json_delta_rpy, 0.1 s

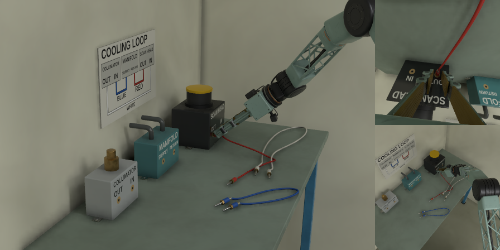R 978 -701 72, 76 -3 -65, 3 100 0, 28. Base. Camera 358 1280 787, 34 -88 -32, -93 -36 1

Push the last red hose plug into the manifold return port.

{"arm": {"position": {"x": -2.5, "y": 0.0, "z": 4.1}}}
